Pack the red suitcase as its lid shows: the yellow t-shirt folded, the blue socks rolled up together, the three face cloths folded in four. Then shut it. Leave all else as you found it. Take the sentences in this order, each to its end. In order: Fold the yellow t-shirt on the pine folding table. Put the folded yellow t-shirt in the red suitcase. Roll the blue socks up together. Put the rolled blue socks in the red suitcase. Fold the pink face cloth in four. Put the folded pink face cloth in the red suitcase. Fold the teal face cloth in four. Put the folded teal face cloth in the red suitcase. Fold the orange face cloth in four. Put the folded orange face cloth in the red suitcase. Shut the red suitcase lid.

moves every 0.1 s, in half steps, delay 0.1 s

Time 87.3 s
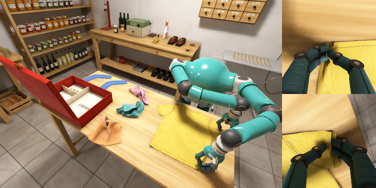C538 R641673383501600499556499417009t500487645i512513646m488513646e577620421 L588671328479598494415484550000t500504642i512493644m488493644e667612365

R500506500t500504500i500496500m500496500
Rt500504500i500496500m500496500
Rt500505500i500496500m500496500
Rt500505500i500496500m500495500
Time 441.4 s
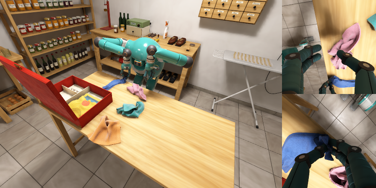C538 R470667519492600497596508526000t500491646i512507648m488505648e410600555 L523641480500600500436500423035t500527645i512475647m488474647e593606490

R498500499502502490500
R498498499502502490500i500485493
R496498500502502490500
R496500498502502490500
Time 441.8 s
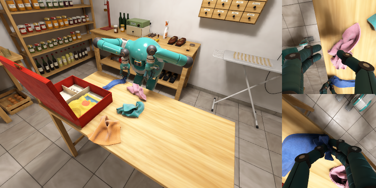C538 R470666519500600500597501524000t500491646i512507648m488505648e407602556 L523641480500600500436500423035t500527645i512475647m488474647e593606490

R496500498502500490500
R496500498502502490500
R496500498502502492500
R498500499503500495500
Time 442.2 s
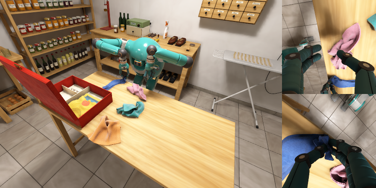C538 R469666518507600501597493523000t500492646i512507648m488505648e404604558 L523641480500600500436500423035t500527645i512475647m488474647e593606490

hold
hold
R498500499
R497500501500502496500e495496506
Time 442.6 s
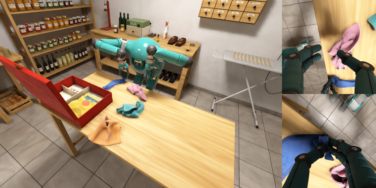C538 R469666518508600502597491523000t500492646i512507648m488505648e403605559 L523641480500600500436500423035t500527645i512475647m488474647e593606489

R496500500502502492500
R494498499502502490500
R494500499502502490500
R496500498501502489500
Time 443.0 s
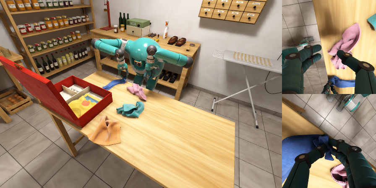C538 R468666518515599504596485521000t500492646i512507648m488505648e400606561 L523641480500600500436500423035t500527645i512475647m488474647e593607489

R495500497501502487500
R494500499501502487500
R494500499503502488500
R494500499503502488500
